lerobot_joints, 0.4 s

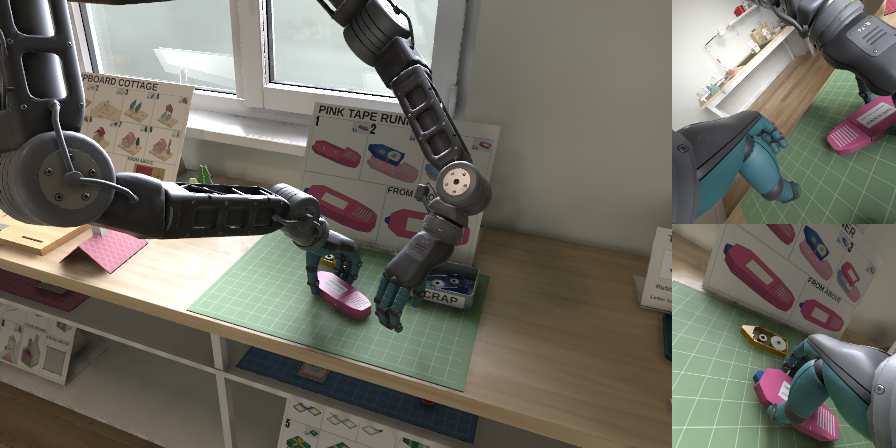R joints 12 22 -73 87 19 -33 0, 275 50 23, 0 0 -100, 39 92 0, 45, tips 16 13 124, 21 73 125, 4 73 125, -13 72 122. L joints 48 7 -90 46 104 -54 -95, 436 -29 62, 0 0 -100, 46 89 0, 56, tips 15 -11 124, 21 -83 126, 4 -82 125, -12 -83 121. Torso joints 675. Base. Camera 572 -697 593, -31 82 -48, 93 37 2
{"right_j1.pos": 11.9, "right_j2.pos": 21.9, "right_j3.pos": -73.0, "right_j4.pos": 86.8, "right_j5.pos": 19.0, "right_j6.pos": -33.3, "right_j7.pos": -0.1, "right_grip.pos": 47, "right_thumb_x.pos": 15.8, "right_thumb_y.pos": 13.3, "right_thumb_z.pos": 124.3, "right_index_x.pos": 21.1, "right_index_y.pos": 73.4, "right_index_z.pos": 125.1, "right_middle_x.pos": 4.2, "right_middle_y.pos": 73.0, "right_middle_z.pos": 124.6, "right_ring_x.pos": -12.8, "right_ring_y.pos": 72.1, "right_ring_z.pos": 121.7, "left_j1.pos": 48.0, "left_j2.pos": 6.9, "left_j3.pos": -89.7, "left_j4.pos": 46.4, "left_j5.pos": 104.4, "left_j6.pos": -54.2, "left_j7.pos": -95.0, "left_grip.pos": 59, "left_thumb_x.pos": 15.1, "left_thumb_y.pos": -11.2, "left_thumb_z.pos": 124.4, "left_index_x.pos": 20.8, "left_index_y.pos": -82.6, "left_index_z.pos": 125.7, "left_middle_x.pos": 3.6, "left_middle_y.pos": -82.4, "left_middle_z.pos": 125.3, "left_ring_x.pos": -12.3, "left_ring_y.pos": -82.7, "left_ring_z.pos": 121.4, "t1.pos": 674.9, "forward.pos": 0.0, "left.pos": 0.0, "turn_left.pos": 0.0}

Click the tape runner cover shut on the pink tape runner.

{"right_j1.pos": 11.7, "right_j2.pos": 23.5, "right_j3.pos": -72.3, "right_j4.pos": 91.5, "right_j5.pos": 18.7, "right_j6.pos": -36.6, "right_j7.pos": 0.6, "right_grip.pos": 73, "right_thumb_x.pos": 15.7, "right_thumb_y.pos": -2.8, "right_thumb_z.pos": 123.3, "right_index_x.pos": 21.4, "right_index_y.pos": 94.0, "right_index_z.pos": 125.1, "right_middle_x.pos": 4.2, "right_middle_y.pos": 92.4, "right_middle_z.pos": 124.7, "right_ring_x.pos": -12.8, "right_ring_y.pos": 90.6, "right_ring_z.pos": 121.8, "left_j1.pos": 48.8, "left_j2.pos": 8.5, "left_j3.pos": -89.9, "left_j4.pos": 49.9, "left_j5.pos": 103.7, "left_j6.pos": -54.2, "left_j7.pos": -92.6, "left_grip.pos": 59, "left_thumb_x.pos": 15.0, "left_thumb_y.pos": -11.4, "left_thumb_z.pos": 124.4, "left_index_x.pos": 20.7, "left_index_y.pos": -83.3, "left_index_z.pos": 125.7, "left_middle_x.pos": 3.6, "left_middle_y.pos": -82.4, "left_middle_z.pos": 125.2, "left_ring_x.pos": -12.3, "left_ring_y.pos": -82.9, "left_ring_z.pos": 121.4, "t1.pos": 675.0, "forward.pos": -0.2, "left.pos": 0.0, "turn_left.pos": 0.0}
